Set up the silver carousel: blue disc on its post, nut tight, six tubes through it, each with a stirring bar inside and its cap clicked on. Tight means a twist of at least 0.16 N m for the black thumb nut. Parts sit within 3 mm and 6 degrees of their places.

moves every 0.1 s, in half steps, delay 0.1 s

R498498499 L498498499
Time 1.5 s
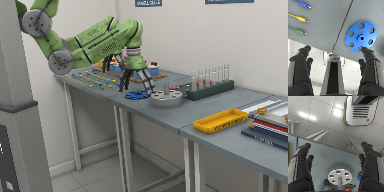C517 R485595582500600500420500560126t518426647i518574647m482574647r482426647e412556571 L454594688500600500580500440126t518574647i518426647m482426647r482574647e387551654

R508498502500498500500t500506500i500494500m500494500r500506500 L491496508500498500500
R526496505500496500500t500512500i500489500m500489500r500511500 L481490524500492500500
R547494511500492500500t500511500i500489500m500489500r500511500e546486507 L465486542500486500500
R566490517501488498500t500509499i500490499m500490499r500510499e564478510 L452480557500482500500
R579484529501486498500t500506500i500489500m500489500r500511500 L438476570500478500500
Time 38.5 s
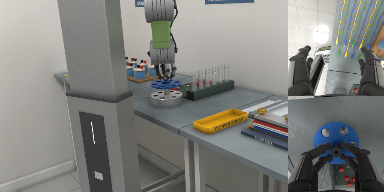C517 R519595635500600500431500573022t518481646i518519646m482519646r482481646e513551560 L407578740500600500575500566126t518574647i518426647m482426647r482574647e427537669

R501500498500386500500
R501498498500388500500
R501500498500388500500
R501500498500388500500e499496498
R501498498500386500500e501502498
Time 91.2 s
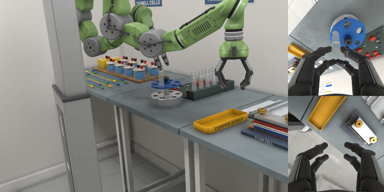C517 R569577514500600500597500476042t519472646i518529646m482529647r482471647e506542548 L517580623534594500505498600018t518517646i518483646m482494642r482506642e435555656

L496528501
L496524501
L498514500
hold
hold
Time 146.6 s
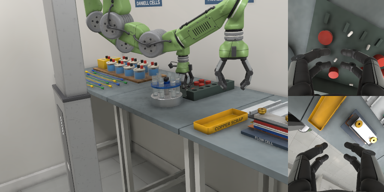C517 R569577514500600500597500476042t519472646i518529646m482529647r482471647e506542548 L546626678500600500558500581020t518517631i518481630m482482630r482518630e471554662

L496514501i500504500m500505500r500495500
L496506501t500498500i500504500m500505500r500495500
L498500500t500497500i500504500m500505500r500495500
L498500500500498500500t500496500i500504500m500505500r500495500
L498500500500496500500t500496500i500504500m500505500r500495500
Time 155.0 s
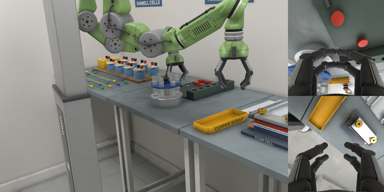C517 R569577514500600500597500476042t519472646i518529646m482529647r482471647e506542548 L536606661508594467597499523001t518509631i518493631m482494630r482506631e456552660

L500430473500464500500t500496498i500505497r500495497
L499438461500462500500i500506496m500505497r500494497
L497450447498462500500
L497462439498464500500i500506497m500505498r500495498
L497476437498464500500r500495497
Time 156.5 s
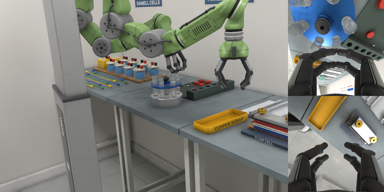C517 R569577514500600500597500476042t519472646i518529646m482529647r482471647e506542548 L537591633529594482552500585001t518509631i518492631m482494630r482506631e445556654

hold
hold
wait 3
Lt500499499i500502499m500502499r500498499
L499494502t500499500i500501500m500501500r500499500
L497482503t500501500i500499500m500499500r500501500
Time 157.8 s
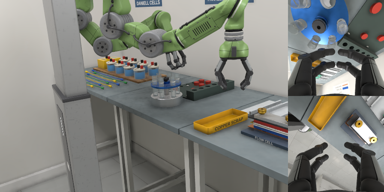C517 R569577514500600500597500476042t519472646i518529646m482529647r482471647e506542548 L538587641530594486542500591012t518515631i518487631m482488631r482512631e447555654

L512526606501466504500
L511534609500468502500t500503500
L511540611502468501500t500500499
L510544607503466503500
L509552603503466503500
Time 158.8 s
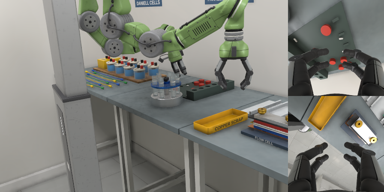C517 R569577514500600500597500476042t519472646i518529646m482529647r482471647e506542548 L544612692526596503484501599032t518524631i518476631m482476631r482524631e456558662

L499540511502486500500
L497528503502492500500
L498512500
L500502500500500500500
hold
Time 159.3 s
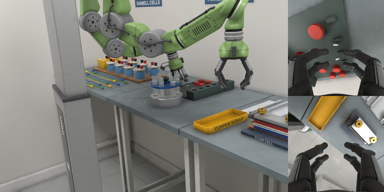C517 R569577514500600500597500476042t519472646i518529646m482529647r482471647e506542548 L544620694525597507475500597032t518524631i518476631m482476631r482524631e456559662

hold
L496500501
hold
hold
L498498500
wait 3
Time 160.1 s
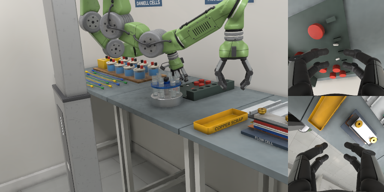C517 R569577514500600500597500476042t519472646i518529646m482529647r482471647e506542548 L544620694525597506475500597032t518524631i518476631m482476631r482524631e456559662

hold
hold
L500500500
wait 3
L496512501t500494500i500506500m500505500r500494500
L496524499
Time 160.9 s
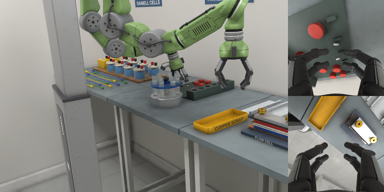C517 R569577514500600500597500476042t519472646i518529646m482529647r482471647e506542548 L544621694525597506475500597029t518522631i518477631m482477631r482523631e456559662

L496528499i500506500m500505500r500494500
L498522500t500498500i500506500m500505500r500494500
L498514500t500498500i500506500m500505500r500494500
L498506500t500498500i500506500m500505500r500494500
L498500500500498500500t500497500i500506500m500505500r500494500
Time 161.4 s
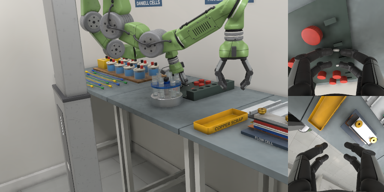C517 R569577514500600500597500476042t519472646i518529646m482529647r482471647e506542548 L544626694525597506475500597014t518517631i518486631m482485631r482514631e456560662

Lt500496500i500506500m500505500r500494500
L497500503500496500500t500496500i500506500m500505500r500494500
Lt500501499i500500499m500505499r500494499
L496502501500498498500t500502499m500505500
L498502500500498498500m500505500
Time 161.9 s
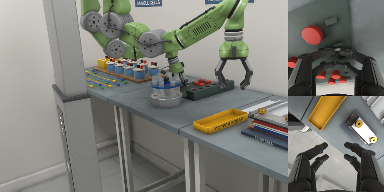C517 R569577514500600500597500476042t519472646i518529646m482529647r482471647e506542548 L544626694525597507473500596010t518515630i518489631m482492631r482506631e456560662

L499500502500496500500t500497500i500504499m500502499r500498499
L499498502500496500500t500495499i500506498m500503497r500495497
Lm500503497
L498500500500498500500t500496499i500506498m500504497r500495497
L498498500500496500500t500499500i500502500m500503499r500496498
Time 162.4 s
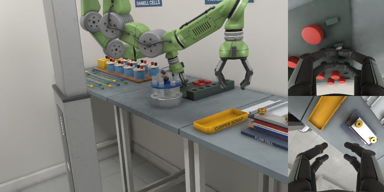C517 R569577514500600500597500476042t519472646i518529646m482529647r482471647e506542548 L544626694525597507470500595001t518511629i518494629m482492630r482505630e456560662

L498496500t500499501i500500502m500502500r500499500
L496486501t500496501i500500501m500503500
L496484501t500495501i500501501m500504500r500499500
Lt500495500
Lt500499499i500503499m500503498r500496498
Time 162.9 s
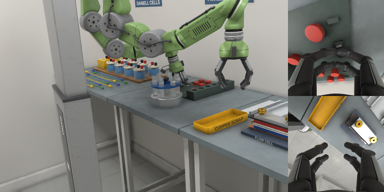C517 R569577514500600500597500476042t519472646i518529646m482529647r482471647e506542548 L544624694525597508469500595000t518508631i518495631m482493631r482506631e456560662

Lt500498498i500505497m500505497r500495497
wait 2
L498498500i500504498
hold
Lm500504497
hold
Lt500498498i500503498r500496497
L496496501500498500500t500501499i500500499m500500498r500499498
L494492501500496500500t500508501i500492500m500492500r500508500
L492492500500496500500t500513500i500484500m500486500r500516500
L490496500500496498500t500512501i500484501m500486501r500516501
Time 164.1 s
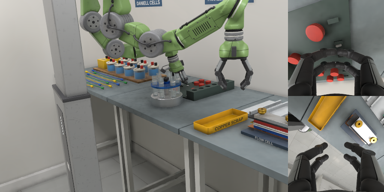C517 R569577514500600500597500476042t519472646i518529646m482529647r482471647e506542548 L544623694524597508467500595001t518510631i518493630m482491630r482507630e456560662

L490498502500496498500t500507500r500510500
L492498502500496500500m500496500
L494500501500496500500i500499500
L494502500
L494502501t500499500m500501500r500499500
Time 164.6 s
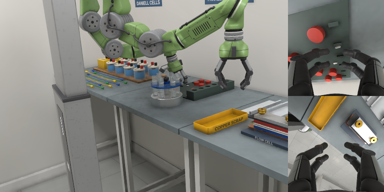C517 R569577514500600500597500476042t519472646i518529646m482529647r482471647e506542548 L542623694524597509464500593028t518522631i518478631m482478631r482522631e454560661

L496502501
L496506501
L498508500
L498508500
hold
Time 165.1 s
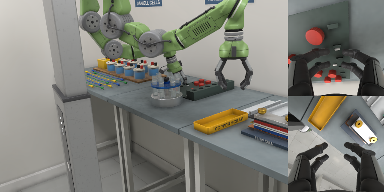C517 R569577514500600500597500476042t519472646i518529646m482529647r482471647e506542548 L541625694524597509464500593027t518521631i518478631m482479631r482521631e454561661

L500502498
L502500493
L504500491
L505500488
L505498488
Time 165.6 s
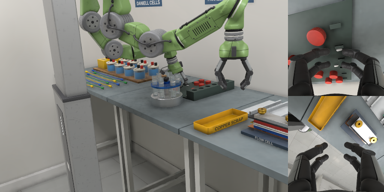C517 R569577514500600500597500476042t519472646i518529646m482529647r482471647e506542548 L542625693524597509464500593027t518521631i518478631m482479631r482521631e455561661

L504498491
L503498495
L500500498
hold
hold
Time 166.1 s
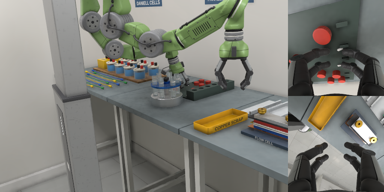C517 R569577514500600500597500476042t519472646i518529646m482529647r482471647e506542548 L544625691524597509464500593027t518521631i518478631m482479631r482521631e455561661

hold
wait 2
L498502500
L496504501
hold
hold
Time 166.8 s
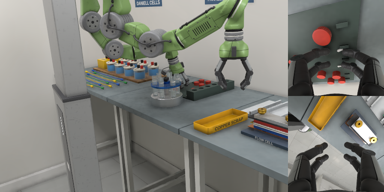C517 R569577514500600500597500476042t519472646i518529646m482529647r482471647e506542548 L543626691524597509464500593027t518521631i518478631m482479631r482521631e455561660

L498498500
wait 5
L497500505500510500500t500496500i500504500m500504500r500496500
L496500507500520500500t500495500i500506500m500505500r500495500
L496500509500524500500m500505500r500495500
L496500507500520500500t500497500i500506500m500505500r500495500
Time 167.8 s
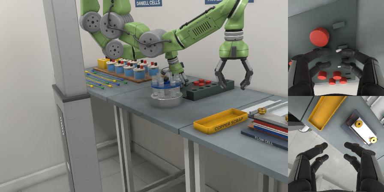C517 R569577514500600500597500476042t519472646i518529646m482529647r482471647e506542548 L543626692525597507472500596019t518517631i518482631m482482631r482518631e455561661

L497500505500512500500t500497500i500506500m500505500r500495500
L497500503500506500500i500506500m500505500r500495500
Lt500497500i500506500m500505500r500495500
L498500499500502500500t500496500i500506500m500505500r500495500
Lt500496500i500506500m500505500r500495500
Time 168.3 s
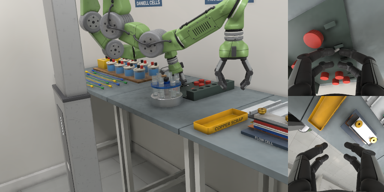C517 R569577514500600500597500476042t519472646i518529646m482529647r482471647e506542548 L543626692525597505481500598007t518513631i518490631m482490631r482510631e455560661

L496500501500500500500t500501499i500500499m500505500r500495500
Lt500499499i500503498m500501499r500499499
Lt500497497i500506496m500503497r500497497
L498500500m500504497r500496497
Lt500496498i500506497
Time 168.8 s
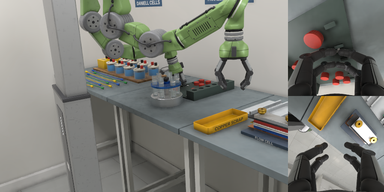C517 R569577514500600500597500476042t519472646i518529646m482529647r482471647e506542548 L543626692525597505481500598002t518512630i518494630m482493630r482507630e455560661

Lt500497500i500504499
Lt500498500i500502499m500502499r500498499
hold
hold
L498498500
L498492500
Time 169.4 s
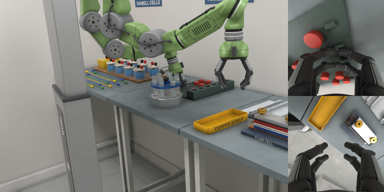C517 R569577514500600500597500476042t519472646i518529646m482529647r482471647e506542548 L543626692525597505481500598001t518511630i518494630m482494630r482506630e455560661

L498486500
L498482500i500504498
L498482500
L498482500
hold
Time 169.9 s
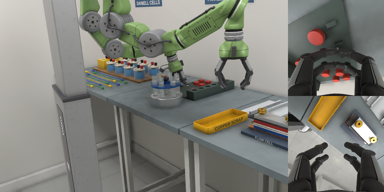C517 R569577514500600500597500476042t519472646i518529646m482529647r482471647e506542548 L543622692525597505481500598001t518511631i518494630m482494630r482506630e455560661

L498496500500498500500
hold
hold
L498486500
L496470499
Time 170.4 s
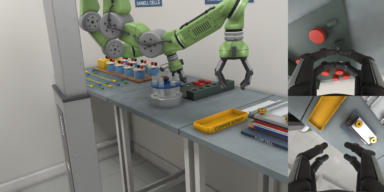C517 R569577514500600500597500476042t519472646i518529646m482529647r482471647e506542548 L543621692525597505480500598001t518511631i518494630m482494630r482506630e455560661

L492454494
L488444484
L481436472
L473432457t500497498i500503499
L463432441m500503499r500497499
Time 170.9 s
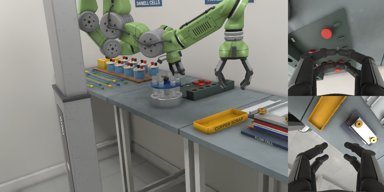C517 R569577514500600500597500476042t519472646i518529646m482529647r482471647e506542548 L539606686526597505480500598001t518511631i518494630m482494630r482506630e451558659

L456436431t500496498i500504499m500504499r500496499
L452446421i500505497m500504498r500496498
L448454416i500506496m500505497r500495497
L448462414i500507496
L448468416r500495498
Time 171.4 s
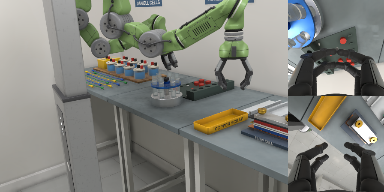C517 R569577514500600500597500476042t519472646i518529646m482529647r482471647e506542548 L527592666526596506480499598000t518510630i518494631m482494630r482506630e438556655

L452478421m500505498
L456486431
L463494443
L470502456
L481510474i500506496m500504498r500496498
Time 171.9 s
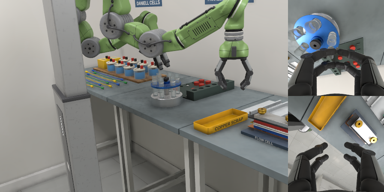C517 R569577514500600500597500476042t519472646i518529646m482529647r482471647e506542548 L517589649526597506480499598000t518510630i518494632m482494630r482506630e430556656

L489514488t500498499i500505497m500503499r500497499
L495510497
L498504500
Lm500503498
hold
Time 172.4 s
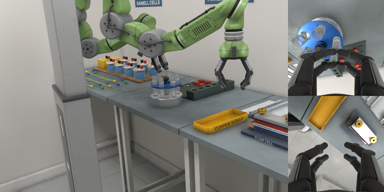C517 R569577514500600500597500476042t519472646i518529646m482529647r482471647e506542548 L516591647525597505480500598000t518510631i518494632m482494631r482506631e429556656

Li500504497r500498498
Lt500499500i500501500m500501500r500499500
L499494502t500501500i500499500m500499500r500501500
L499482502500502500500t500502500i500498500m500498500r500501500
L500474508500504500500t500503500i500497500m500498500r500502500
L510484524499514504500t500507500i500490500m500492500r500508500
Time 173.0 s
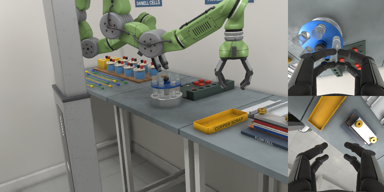C517 R569577514500600500597500476042t519472646i518529646m482529647r482471647e506542548 L516589647525597505481500598003t518512631i518493632m482492631r482508631e430555656

L524498546498524509500t500510501i500487500m500488500r500513500
L534512562499532513500t500507500i500489499
L540520570501536512500t500503500
L546528577501536512500
L549532583503536514500
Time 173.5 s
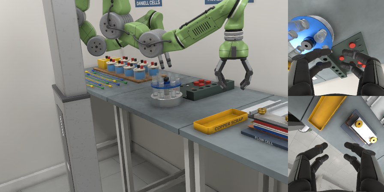C517 R569577514500600500597500476042t519472646i518529646m482529647r482471647e506542548 L524591661516599499506500600025t518521631i518480631m482480631r482520631e443553655

L550536584503536514500
L549538583505536511500
L549542581505536511500
L548544579507536511500
L548546577509536510500
